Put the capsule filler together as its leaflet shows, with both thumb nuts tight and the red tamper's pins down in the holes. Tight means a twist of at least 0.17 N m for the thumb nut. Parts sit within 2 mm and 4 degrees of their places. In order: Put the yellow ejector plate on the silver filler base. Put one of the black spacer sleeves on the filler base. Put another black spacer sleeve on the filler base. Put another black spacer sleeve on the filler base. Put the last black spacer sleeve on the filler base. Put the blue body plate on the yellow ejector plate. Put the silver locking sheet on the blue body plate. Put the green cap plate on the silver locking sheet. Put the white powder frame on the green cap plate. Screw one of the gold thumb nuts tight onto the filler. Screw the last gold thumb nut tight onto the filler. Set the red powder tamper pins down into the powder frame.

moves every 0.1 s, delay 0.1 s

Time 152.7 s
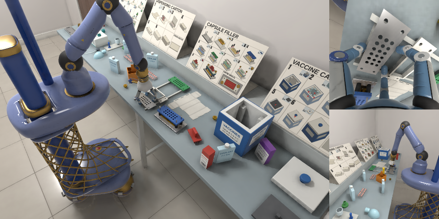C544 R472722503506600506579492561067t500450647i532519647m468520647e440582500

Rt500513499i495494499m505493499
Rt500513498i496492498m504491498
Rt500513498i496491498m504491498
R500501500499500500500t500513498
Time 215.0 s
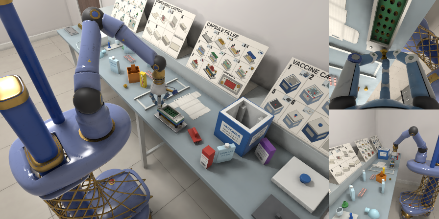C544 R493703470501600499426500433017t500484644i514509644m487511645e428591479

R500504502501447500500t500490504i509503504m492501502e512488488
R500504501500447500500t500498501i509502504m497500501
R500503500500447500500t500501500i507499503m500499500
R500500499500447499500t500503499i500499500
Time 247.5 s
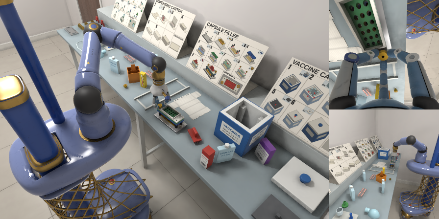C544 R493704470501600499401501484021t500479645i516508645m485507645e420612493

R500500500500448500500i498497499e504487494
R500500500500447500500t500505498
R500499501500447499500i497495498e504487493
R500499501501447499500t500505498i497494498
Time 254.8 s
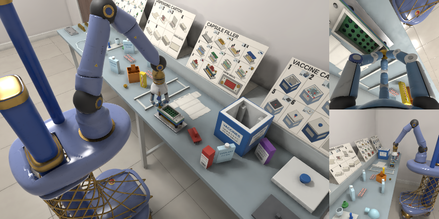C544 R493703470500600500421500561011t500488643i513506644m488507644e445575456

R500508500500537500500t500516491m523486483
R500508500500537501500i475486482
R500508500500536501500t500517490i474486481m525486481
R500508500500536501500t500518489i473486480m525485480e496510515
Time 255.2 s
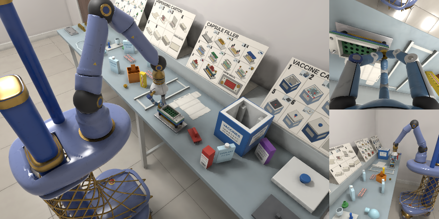C544 R493703470501600500465501594011t500488643i513506644m488507644e442577460

R499508500501536501500i472485479m526485480e495510516
R499509501501536501500
R499509501500536501500
R499509501500536501500
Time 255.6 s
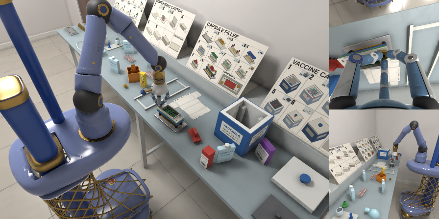C544 R494703470501600500519500598011t500488643i513506644m488507644e439579465

R499509501500536501500e495511514
R498509501500531501500e495511514
R498509501500517501500e499507509
Re503504505
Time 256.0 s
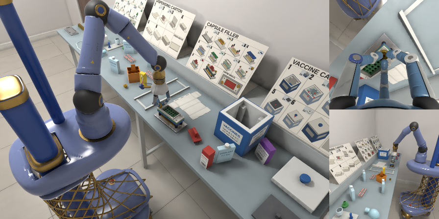C544 R494703470501600500557500582011t500488643i513506644m488507644e436582469

hold
hold
R498509501500515501500
R498509501501531501500
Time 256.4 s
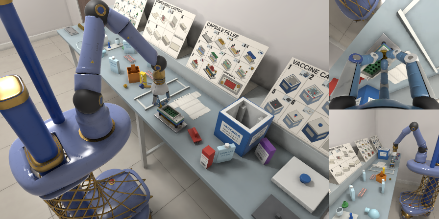C544 R494703470501600500564500576011t500488643i513506644m488508644e436582470

R498509501501536501500e495512514
R498509501500536501500e493514516
R497509502500536501500e495514515
R497509502501536501500e496513514
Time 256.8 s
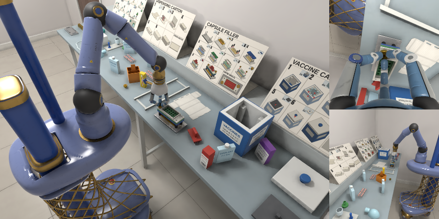C544 R494703469501600500595499532011t500488643i513506644m488508644e432586475

R497509502501536501500e496514514
R497509502500536502500
R497509502500536502500
R497509502501537501500
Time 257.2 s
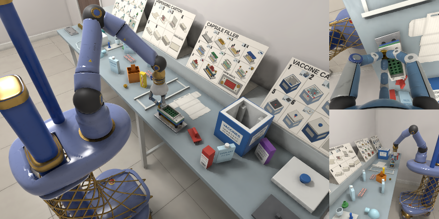C544 R494703469501600500598499478011t500488643i513506644m488508644e429590479

R497509502501536501500e495515512
R497509503500536502500e495517513
R497509503500536502500e496516512
R497509503501534501500e497514511
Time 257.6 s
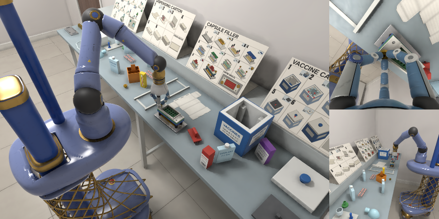C544 R494703469502600500572499430011t500488643i513506644m488508644e426595483

R497509503501521501500
hold
R498509503500501502500
hold
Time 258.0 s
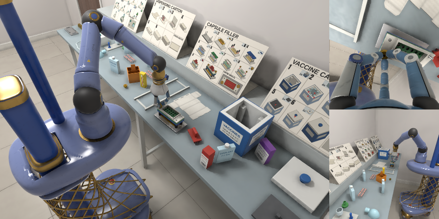C544 R494703469502600500557499418011t500488643i514506644m488508644e425597484

R497509503500500501500
hold
hold
R497509503501515502500
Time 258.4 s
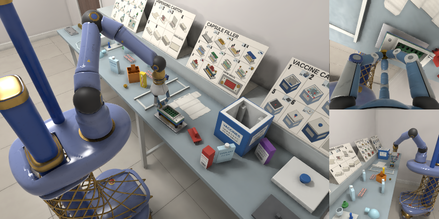C544 R494703469502600500557499418011t500488643i514506644m488508644e425597484

R497509503501530502500
R497509503500535502500
R497509503500536502500e497516510
R497509503501536502500e497517510
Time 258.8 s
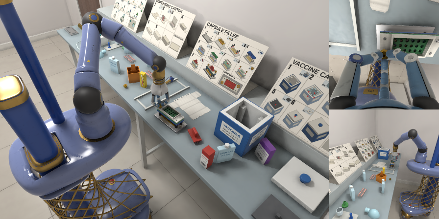C544 R494703469502600499512499401011t500488643i514506644m489508644e424601487

R497509503501537501500
R497509503500536501500
R498509503500536502500
R498509503501536502500e501514508
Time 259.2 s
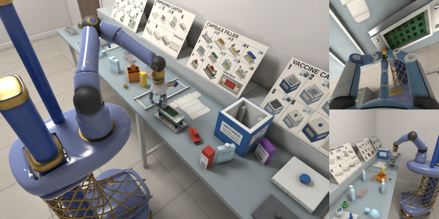C544 R494703469502600499458500409011t500488643i514506644m489508644e422605489

R498509503501536502500e500515508
R498509503501536502500e500514507
R498509503501536502500e500512506
R498509503501537502500e500512506
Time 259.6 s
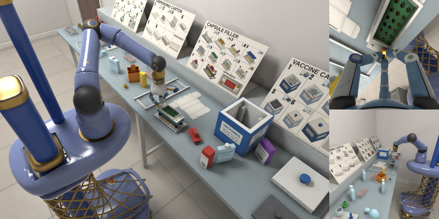C544 R494703469502600499417501444011t500488643i514505644m489508644e420610491

R498509503501534502500
R498509502500521502500
hold
R498509502
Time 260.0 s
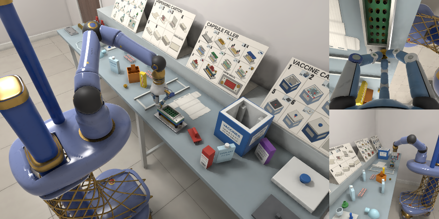C544 R494703469501600499403501474011t500488643i514505644m489507644e420612492

R498509502501500501500
hold
hold
R498507502t500512493i479491486m517489487
R498505502t500497500i495501497m501498498
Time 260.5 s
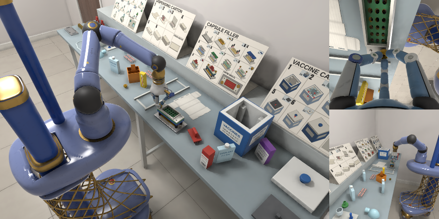C544 R494703469502600499404501474011t500487643i514505644m489507644e420612492

R498504502501499501500t500487503i508508502m489505502
R498503502t500485504i510510503m487507503
R499502502500499501500t500483505i512511504m487507504
R500502501500495501500t500484505i506504502m494504502
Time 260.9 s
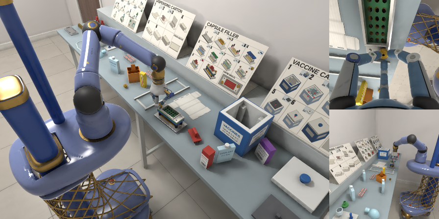C544 R493703470501600500404501473030t500477645i520512646m480512646e419611492

R500500500500477500500t500496501i502501500m498501500
R500500500500457499500t500502500i499499500e503490496
R501500500500448499500t500504499
R501500500500446499500t500503499e505487493
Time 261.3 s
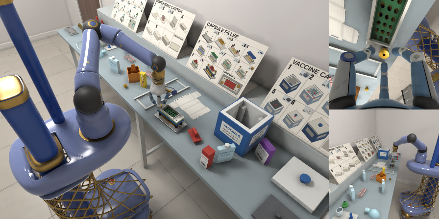C544 R493704470501600499425500434040t500471647i524514647m476514646e421607490

R500500499500446499500
R500500499500446499500e505485492
R500499500500446499500
R500500500500446500500
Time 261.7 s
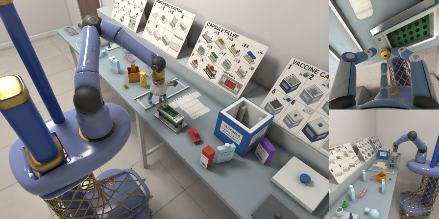C544 R493704470501600500498500400039t500473647i523514647m476514646e423600487

R500500500500446499500e508485489
R501500500500446499500
R500500500500446499500e508485489
R500499500500446499500
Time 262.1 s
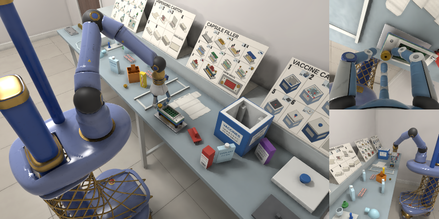C544 R493704470501600500572500431038t500473647i523514647m476514646e427593482

R500499499499446499500
R501500499499446499500e510486486
R501500500500447499500
R500500500500447499500e511487485
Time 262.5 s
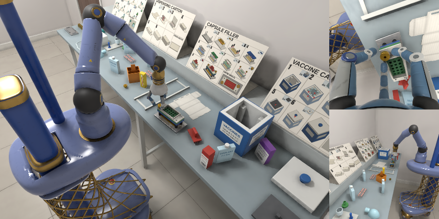C544 R493704470501600500600499507038t500473647i523514647m476514646e432586475

R500499499499447499500
R501499500499447499500
R501500500500447500500e512489484
R501500500500446500500
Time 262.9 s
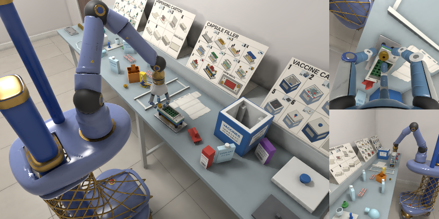C544 R493704470500600500555500583038t500473647i523514647m476514646e437581468

R500500500499446499500
R500499499499450499500e509492487
R500499499500469499500
R500500500500489500500
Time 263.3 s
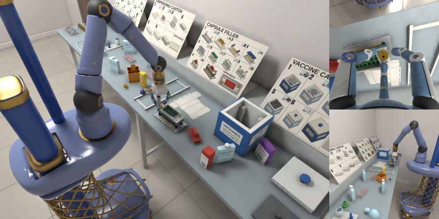C544 R493704470500600500493500600038t500473647i523514647m476514646e441577462

hold
hold
R501500499500501500500t500503500i497498499m502499500
Rt500508500i492495499m507496500
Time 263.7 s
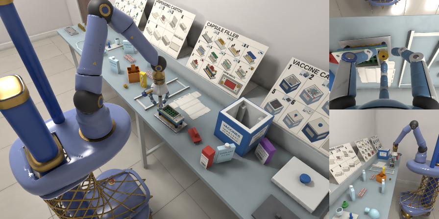C544 R493704470500600500489500599038t500473647i523514647m476514646e441578462

R501500500500501500500t500512500i489494500m510495500
R500500500t500510500m510495500
R500500500500501500500t500507497i492495496m508495496
R500500500t500515491i481488487m518489488
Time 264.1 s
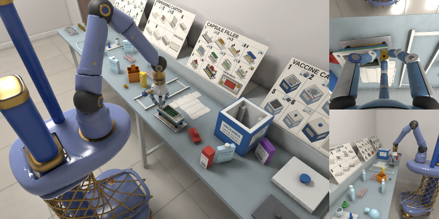C544 R493704470500600500490500600020t500482647i515509648m484509647e441578462

R500500500500501500500t500524485i471483476m528484478
Rt500518490i478487485m519490488
R500502499t500511494i482490488m517491489
R500503499500501500500i481489487m518490488
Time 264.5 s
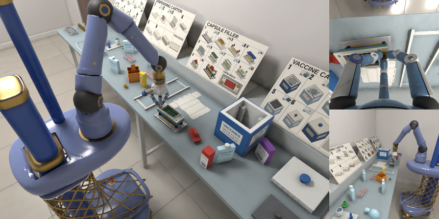C544 R493703470500600500491500600011t500488643i512507644m487507644e441578462

R500505500500502500500t500512493i480488486m519490487
R500508500500504500500t500513493i479488486m520489487
R500508500500514500500t500514492i478487485m521489486
R499508500500524501500t500515492i477487484m521488485
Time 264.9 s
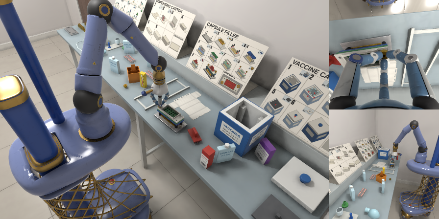C544 R494703470501600500501500600011t500488643i513507644m488507644e441578463

R499508500500529501500t500515491i476487483m522487484e496509513
R499508500500530501500t500516490i475486482m523487483e495510514
R499508500500530500500e496509513
R499508500500530500500t500518489i474485480m524486481e497509513
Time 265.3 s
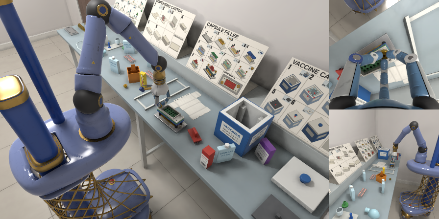C544 R494703470501600500544500590011t500488643i513507644m488507644e438580467

R499508500500530501500i473485479m525485481e497510513
R498508501500530501500
R498508501500530501500
R498508501500530501500
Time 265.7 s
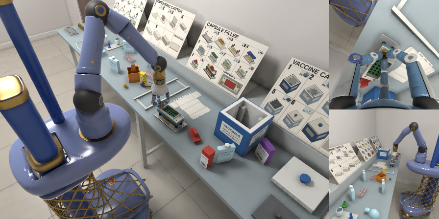C544 R494703469501600500578499562011t500488643i513507644m489507644e435583471

R498508501500531501500
R498508502500531501500e495513515
R498508502500530501500
R498509502500528501500
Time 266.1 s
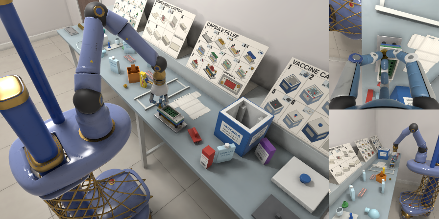C544 R494703469501600500597499523011t500488643i515505645m490509644e433586474

R498509502500518501500
R499509503499508500500
Rt500518489i469487478m522482480
hold
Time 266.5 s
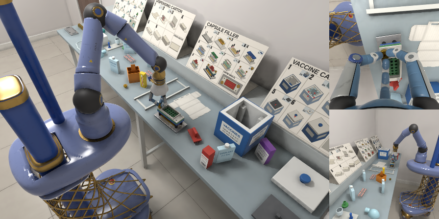C544 R494703469501600500600499507012t500488643i516504645m491510643e432587476

R499508503500500501500i470487479m522483481
R499506503500498501500t500511494i477491486m515487488
R499503503499495500500t500496501i494500497m499497498
R498500502499495500500t500486504i507508502m488504503
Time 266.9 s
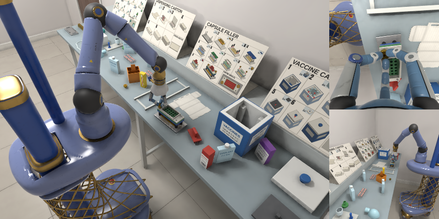C544 R494703469501600500599499511012t500488643i515504644m491510644e432587475

R498497502500496500500t500484504i509509502m485505503
R499497500t500485504i511509503m484504504
R500499499500499500500t500495501i505504501m492502502
R501500500m498500500
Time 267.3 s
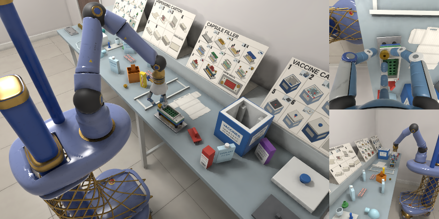C544 R493702470500600500599499515040t500472647i524513646m475514647e432586474

hold
R500498500t500501500m502500500
R498486502500498500500m501500500e490496496
R495475507501496499500
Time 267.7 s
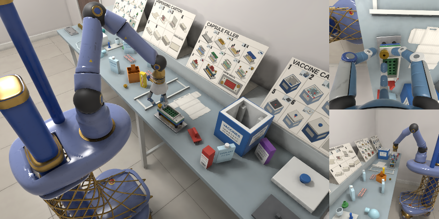C544 R493700470500600500599500517039t500473647i524513646m476514647e430585473

R487475520503492497500
R480480533505487495500
R478488536507486493500
R479493533508486492500e480487479
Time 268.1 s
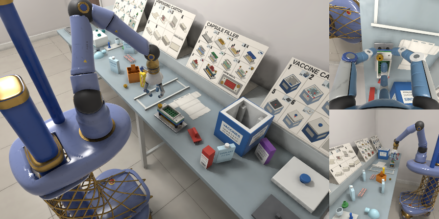C544 R486691483507599508594490532038t500473647i524513646m476514647e419578465

R480496529509486491500e486487478
R481497527510486491500e495485475
R482498525511486492500e504484473
R482499525511486492500
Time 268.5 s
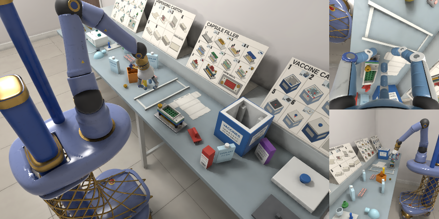C544 R478690495517595524583473549038t500473647i524513646m476514647e416572454

R481499525510486492500
R480498525509485492500
R477498526507484493500
R475498527503483495500
